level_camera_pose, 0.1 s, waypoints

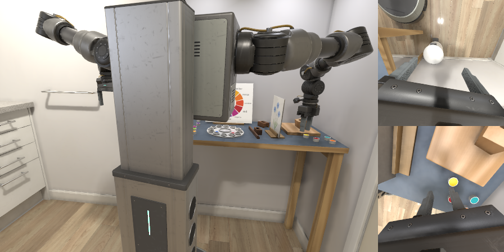R 596 293 952, 0 100 0, 87 1 49, 38. L -446 196 1095, 0 100 0, -95 0 32, 110. Base. Camera 1170, 0 28 96, 100 0 0
R649573488500600500587501549038 L388549524500600500405500532110 B500500500

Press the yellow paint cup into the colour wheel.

R650575489500600500587500549038 L389549524 B500500499
